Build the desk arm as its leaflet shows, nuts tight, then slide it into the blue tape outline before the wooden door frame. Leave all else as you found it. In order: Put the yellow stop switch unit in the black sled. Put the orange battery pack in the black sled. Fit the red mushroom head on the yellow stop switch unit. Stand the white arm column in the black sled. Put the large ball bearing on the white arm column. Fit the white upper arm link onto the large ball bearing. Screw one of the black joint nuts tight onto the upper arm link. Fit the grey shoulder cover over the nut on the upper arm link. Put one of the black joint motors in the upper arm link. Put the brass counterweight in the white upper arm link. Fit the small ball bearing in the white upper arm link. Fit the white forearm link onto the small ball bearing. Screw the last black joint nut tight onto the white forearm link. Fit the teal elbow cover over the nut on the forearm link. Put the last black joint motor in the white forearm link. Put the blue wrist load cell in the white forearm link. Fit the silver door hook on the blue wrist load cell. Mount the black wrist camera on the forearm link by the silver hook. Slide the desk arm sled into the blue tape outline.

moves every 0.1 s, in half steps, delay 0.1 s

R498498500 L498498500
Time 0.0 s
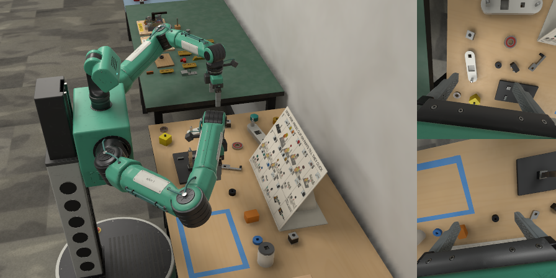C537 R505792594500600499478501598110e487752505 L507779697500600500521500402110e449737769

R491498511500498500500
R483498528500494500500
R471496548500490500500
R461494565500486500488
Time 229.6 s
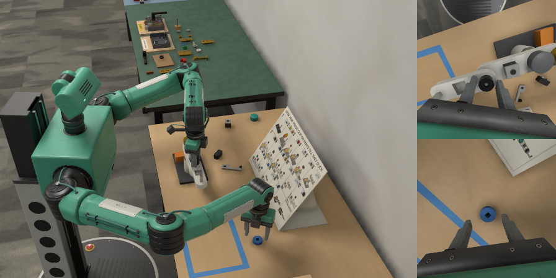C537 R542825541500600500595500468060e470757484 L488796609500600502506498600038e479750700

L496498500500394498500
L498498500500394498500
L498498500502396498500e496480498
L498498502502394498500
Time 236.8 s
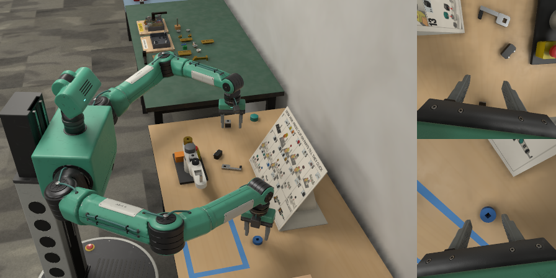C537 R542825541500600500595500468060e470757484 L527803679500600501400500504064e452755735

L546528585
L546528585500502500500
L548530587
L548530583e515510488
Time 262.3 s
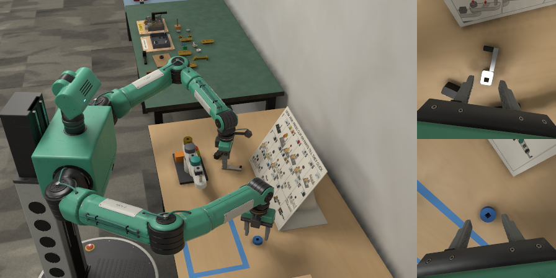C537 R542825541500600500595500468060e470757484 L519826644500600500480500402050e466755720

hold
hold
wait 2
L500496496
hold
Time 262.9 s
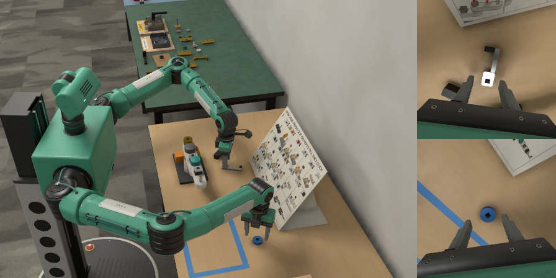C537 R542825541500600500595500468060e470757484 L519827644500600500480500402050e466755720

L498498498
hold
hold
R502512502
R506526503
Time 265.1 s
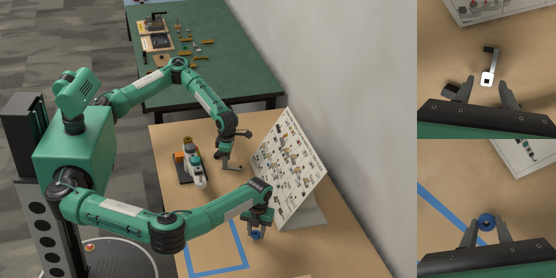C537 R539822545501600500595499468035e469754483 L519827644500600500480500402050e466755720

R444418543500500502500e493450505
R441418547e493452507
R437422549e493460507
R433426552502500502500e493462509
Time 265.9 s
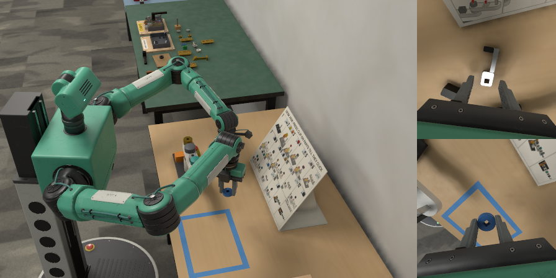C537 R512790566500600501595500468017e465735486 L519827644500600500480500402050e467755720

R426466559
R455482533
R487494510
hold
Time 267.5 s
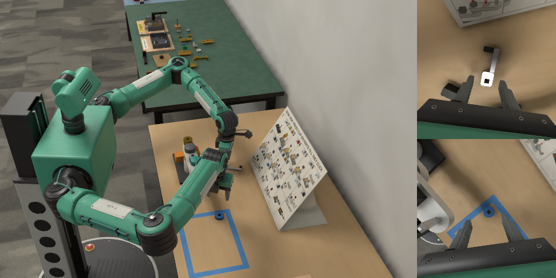C537 R509812572507597523596500471060e464753476 L519827644500600500480500402050e467755720

R502564498
R502542498502500500500
R498530498
R498516498
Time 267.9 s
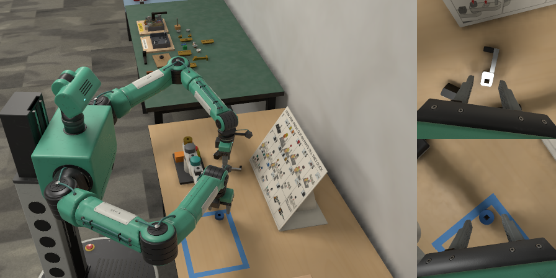C537 R509825572507597525596500471060e465759475 L519827644500600500480500402050e467755720

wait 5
R498498498
hold
hold
R498506502
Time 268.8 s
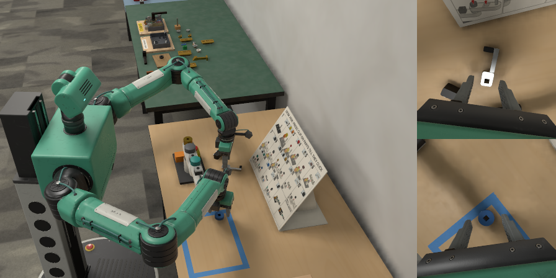C537 R509826571507597525596500471060e465759475 L519827644500600500480500402050e467755720

R499516506500500498500
R499520506
R498516502
R500512500
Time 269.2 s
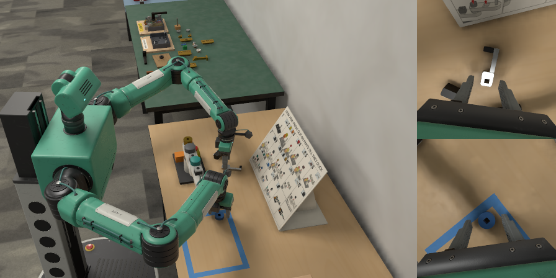C537 R509830572508597525596500471060e466761476 L519827644500600500480500402050e467755720

R500508498
hold
hold
R498498500500500500460
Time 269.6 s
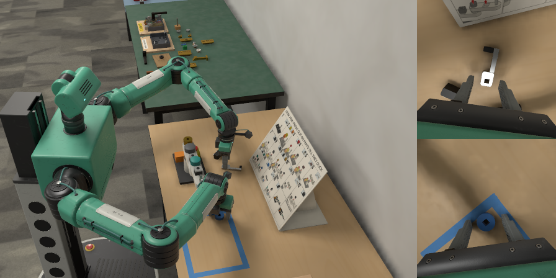C537 R509832572508597525596500471060e466762476 L519827644500600500480500402050e467755720

R498498500500500500460
R498498500500500500460
R498498500500500500463
hold
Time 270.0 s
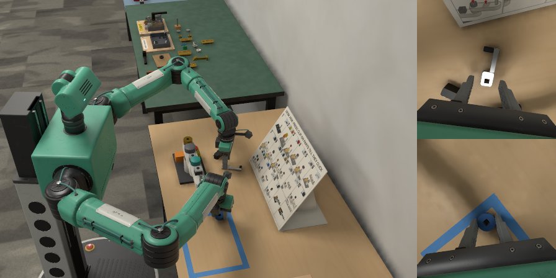C537 R509832572508597525596500471035e466762476 L519827644500600500480500402050e467755720

hold
R498478498
R498452498
R496428500
R496412500e494456501
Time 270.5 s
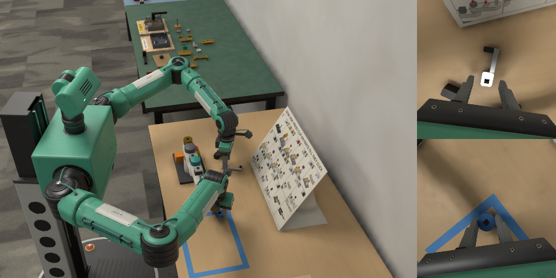C537 R509825572508597525596500471035e465758476 L519827644500600500480500402050e467755720

R496400500e492450501
R496396500e492454503
R491392505502500500500e490454503
R479396510502502500500
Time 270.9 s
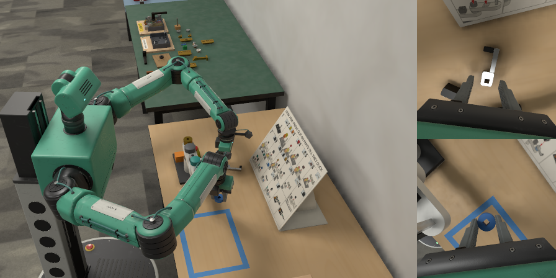C537 R509803572508597525596500471035e462747476 L519827644500600500480500402050e467755720

R460404523502504502500
R447422532502506502500
R445456532502506500500
R447482530502506500500
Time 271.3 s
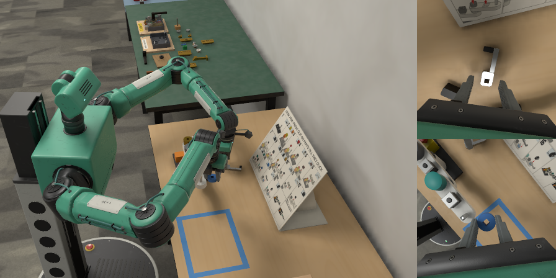C537 R500784578509596526595500468035e461738478 L519827644500600500480500402050e467755720

R458500523
R474506515500502502500
R487504508
hold
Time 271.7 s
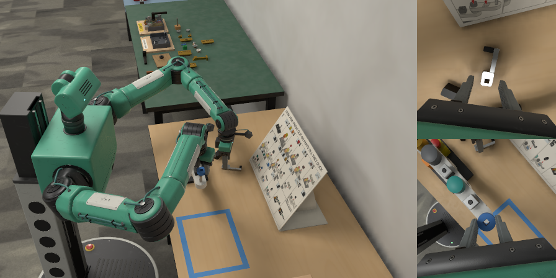C537 R493784582509596526594501465035e461737479 L519827644500600500480500402050e467755720

hold
R496506500502500500500e500502498
R494516501e500504498
R494518501
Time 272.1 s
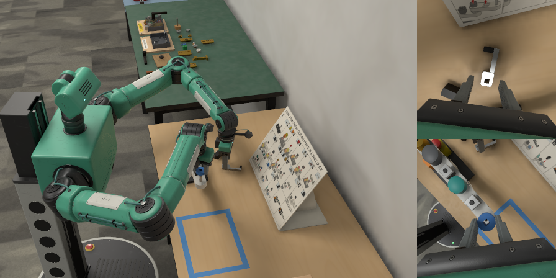C537 R492785583509596527594501465035e461737479 L519827644500600500480500402050e467755720

R498516500
R498512500
R498510498
R498512498
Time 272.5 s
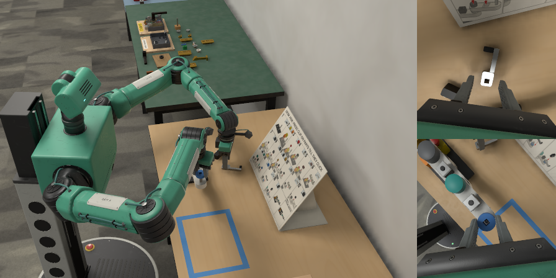C537 R492789583509596527594501465035e462738479 L519827644500600500480500402050e467755720

R498514498
hold
hold
hold
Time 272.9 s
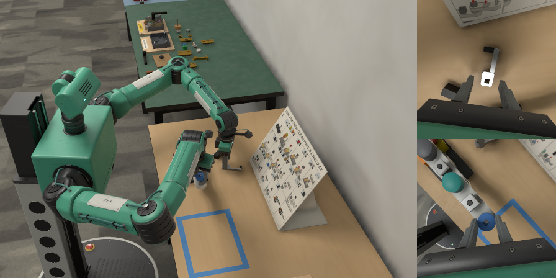C537 R492792583509596527594501465035e462740479 L519827644500600500480500402050e467755720

R498514500
R498526500
R498524500
R498516500
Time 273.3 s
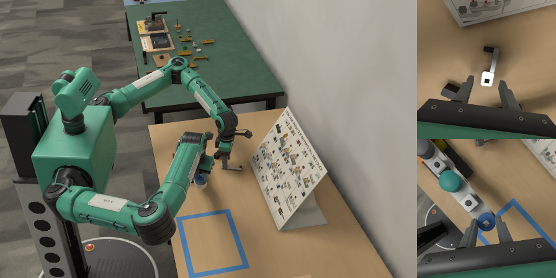C537 R492795583509596527594501465035e463742479 L519827644500600500480500402050e467755720

hold
hold
R498502498
hold
R498500498500500500511
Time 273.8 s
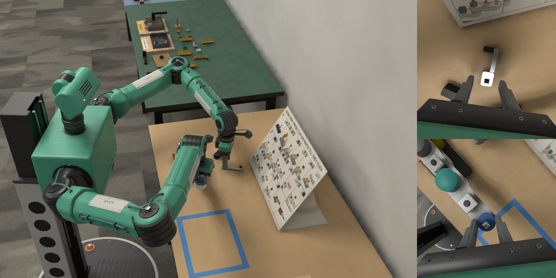C537 R492797583509596527594501465035e463742478 L519827644500600500480500402050e467755720

hold
R498498500
R498496500
hold
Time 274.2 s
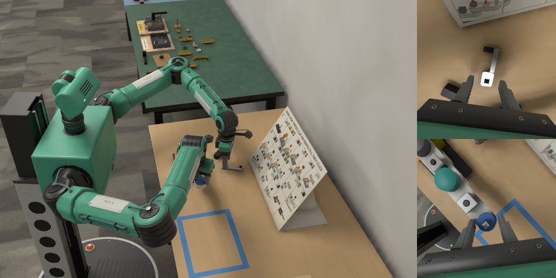C537 R492797583509596527594501465046e463742479 L519827644500600500480500402050e467755720

hold
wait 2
R496478498
R490458497498500500500
R471442491496500500500
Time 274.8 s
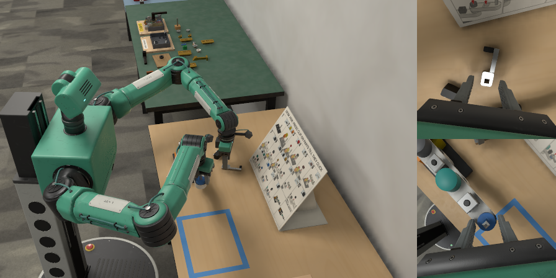C537 R492794583509596527594501465046e462740479 L519827644500600500480500402050e467755720

R450438484492500503500
R429442476488500503500e475454493
R412454472486500504500e471452491
R402464469485500506500e471460489
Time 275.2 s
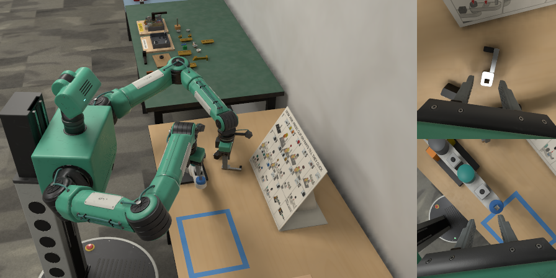C537 R479781579507598520594500465046e456730477 L519827644500600500480500402050e467755720

R397472465483500506500e473466491
R399480465483500506500e473468493
R402486469485500508500e475470495
R414492471487500508500e481476496
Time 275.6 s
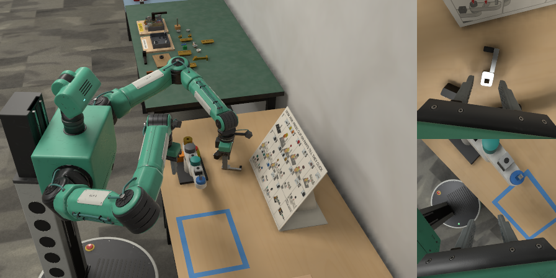C537 R458776571504600508594499465046e450722475 L519827644500600500480500402050e467755720

R433496477489500505500e486482498
R452498483492500503500
R469498489494498503500
R483498496
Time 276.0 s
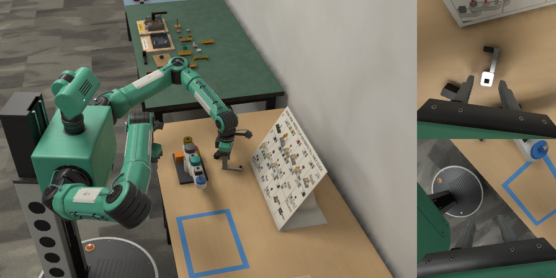C537 R445775567501600501594499465046e447719474 L519827644500600500480500402050e467755720

R494500499
hold
hold
L500508498
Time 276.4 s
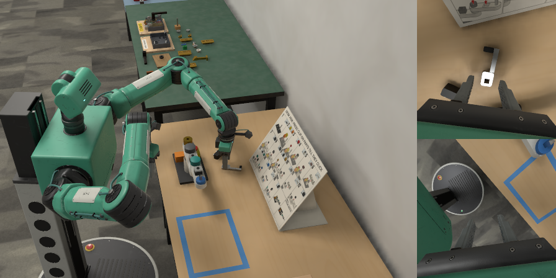C537 R444775567500600500594500466046e447719475 L519827644500600500480500402050e467755720

L502516496500498500500
L502518496
L500516498
L498514500
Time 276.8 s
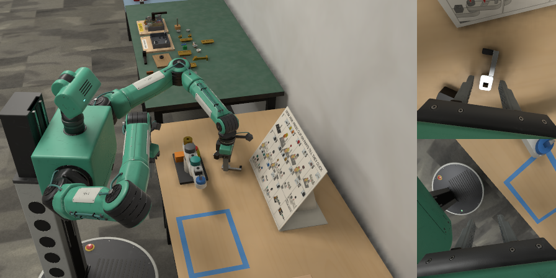C537 R444775567500600500594500466046e447719475 L519830643500600500481500402050e468756719

L498510500
hold
hold
L498498500500500500460
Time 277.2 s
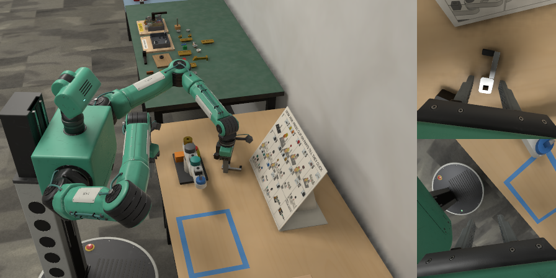C537 R444775567500600500594500466046e447719475 L519832643500600500481500402050e468758719

L498498500500500500460
L498498500500500500460
L498498500500500500473
hold
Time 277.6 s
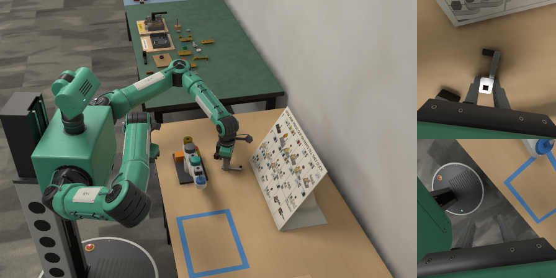C537 R444775567500600500594500466046e447719475 L519832643500600500481500402025e468758719

hold
L495480494500502500500
L493460489500506500500
L489442477500512500500e505470487
L484432464500518500500
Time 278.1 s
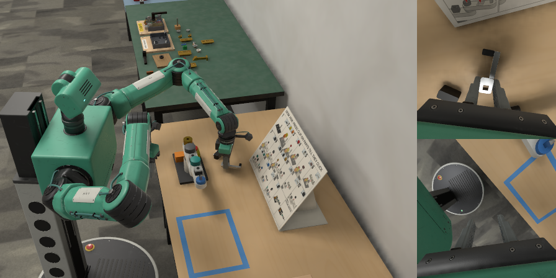C537 R444775567500600500594500466046e447719475 L518825641500600500476500403025e468754718

L476424448500526500500
L473422441500532500500
L473422437500534500500
L471428437500532502500e519464456
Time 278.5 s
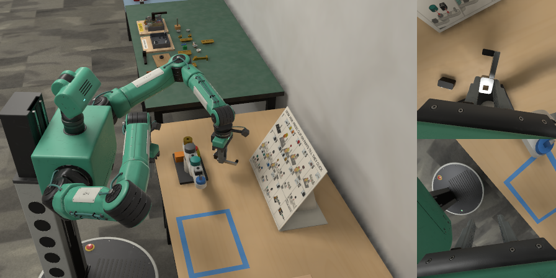C537 R444775567500600500594500466046e447719475 L514810630500600500457500410025e470749714

L471434437502534502500e519464454
L473438437500534500500e519468452
L471444437500534500500
L470448435500534500500
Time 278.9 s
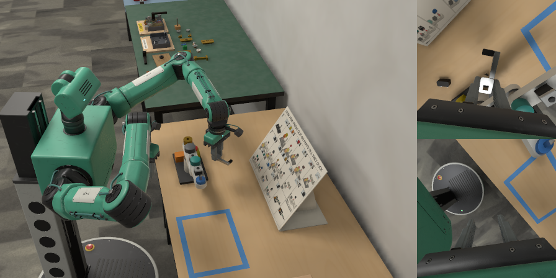C537 R444775567500600500594500466046e447719475 L507796616499600501435500424025e473741705

L471454437500534500500
L470458435500534502500
L471466437500534500500
L471474437500534500500e514482444
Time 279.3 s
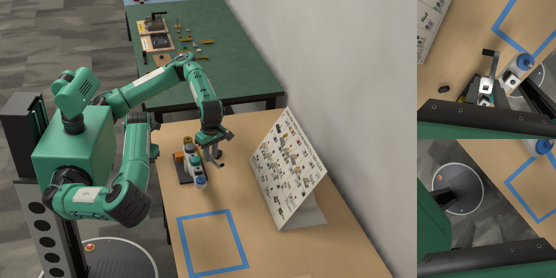C537 R444775567500600500594500466046e447719475 L501786602499600502417500444025e477736693

L471482439502534500500
L473488439500532500500
L473500443500530500500
L476508450500526500500
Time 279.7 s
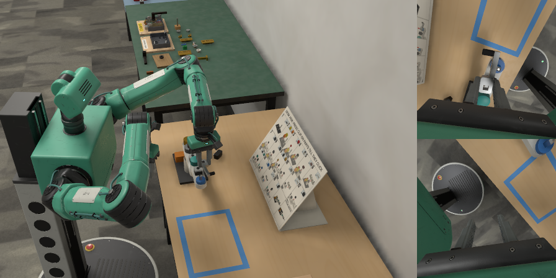C537 R444775566500600500594500466046e447719475 L495783588499600502406500466025e480733680

L482510466500520500500
L490510479500512500500
L495504491498506500500
hold
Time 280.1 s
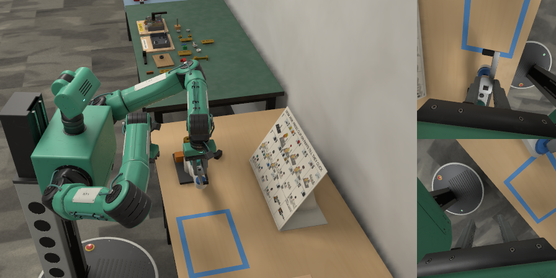C537 R444775566500600500594500466046e447719475 L492786581499600503402500480025e483734672

hold
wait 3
L498500502
hold
hold
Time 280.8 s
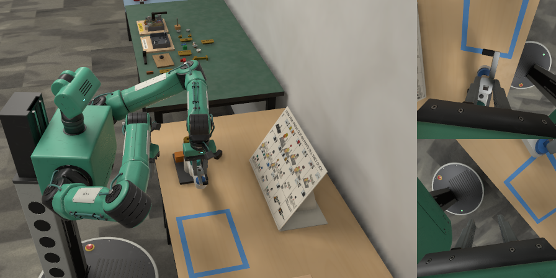C537 R444775566500600500594500466046e447719475 L492786581499600502402500480025e483735673

hold
L500504500502500500500
L502510498
L502514498
L500514500e502504498
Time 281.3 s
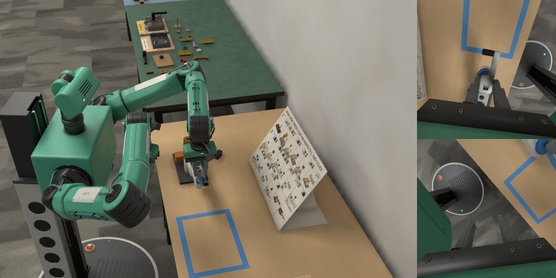C537 R444775566500600500594500466046e447719475 L492787580499600503402500480025e483735672

L498512502
L496508502
L498510502
L498514502
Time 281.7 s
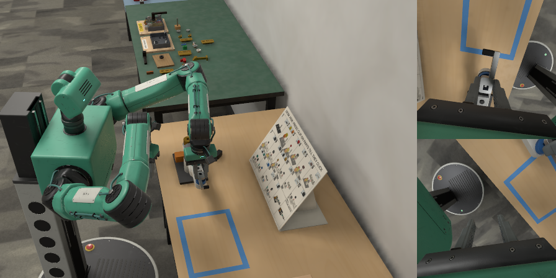C537 R444775566500600500594500466046e447719475 L493791580500600503402500480025e483736672

hold
hold
L498498502
hold
hold
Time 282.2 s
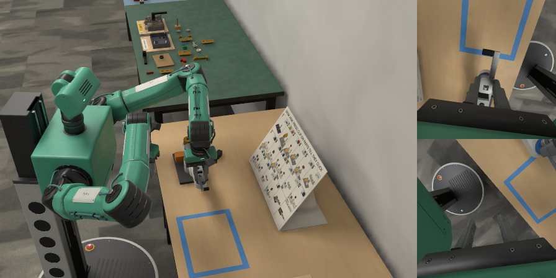C537 R444775566500600500594500466046e447719475 L493792580499600503402500480025e484737672

L498500502
L498504502
L496508502
L496510502
L498508502
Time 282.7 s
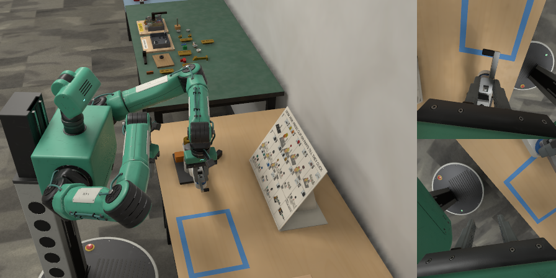C537 R444775566500600500594500466046e447719475 L493794580500600503402500480025e484738672

hold
hold
L498500502500500500511
hold
L496498502
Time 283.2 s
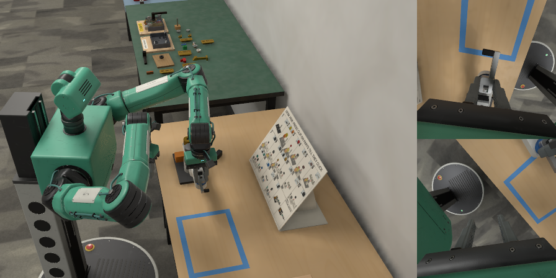C537 R444775566500600500594500466046e447719475 L493795581499600503402500480036e484738672

hold
L498498500
hold
hold
hold
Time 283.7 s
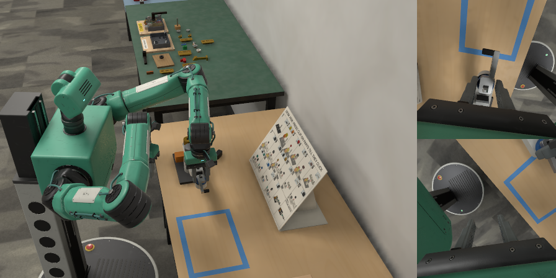C537 R444775566500600500594500466046e447719475 L493794581499600503402500480036e484738672

L498478502500502500500
L499456508500506500500
L500444522500516500500
L506442540500530498503e486480534
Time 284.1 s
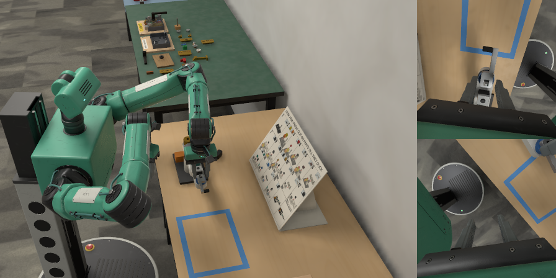C537 R444775566500600500594500466046e447719475 L493788582499600503401500483036e483737672

L511456559500546500500e486494552
L515474575500558500511e489516566
L517492583500564500500e488526574
L515506583500566500511e486530572
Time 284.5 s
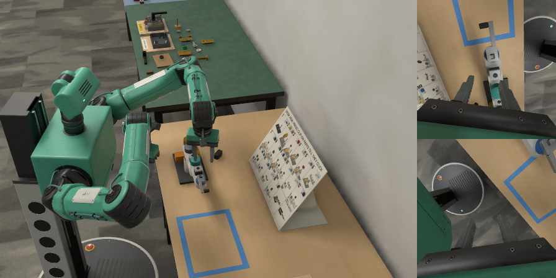C537 R444775567500600500594500466046e447719474 L497781598501600503404500527050e480737688

L513516581500566502500e484538572
L515522581500566502507e482542570
L515530583500566500500e478546571
L515534583500564500500e473542567
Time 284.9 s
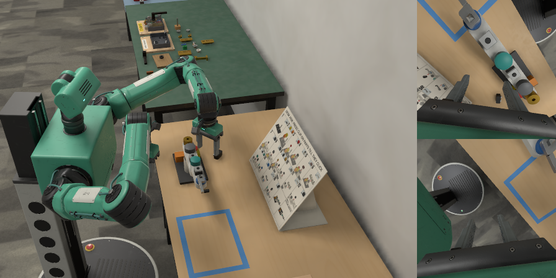C537 R444775567500600500594500466046e447719474 L500785614501600501425500567068e477743700

L515540581500566500500e471544564
L515546581500566500500e467542562
L515550581500566502500
L515554581502566502500
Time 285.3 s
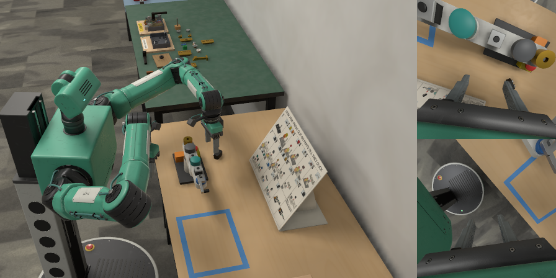C537 R444775567500600500594500466046e447719474 L504795632501600500467500594068e469753716

L515560581502566500500
L515564579500564500500
L513568577500562500500
L512568571500558500500
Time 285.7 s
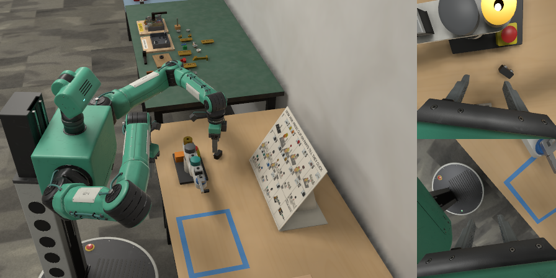C537 R444775567500600500594500466046e447719474 L508809650501600500517500599068e460763728

L510560557502548500500e469518528
L509550543502536500500e480514518
L505532528500524500500
L502522520500516500500
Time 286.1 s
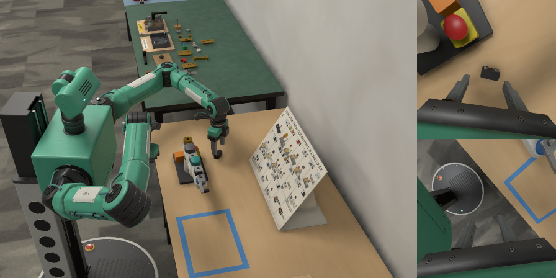C537 R444775567500600500594500466046e447719474 L511821662500600500548500588068e453768735

L499512510
hold
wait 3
L498496496
hold
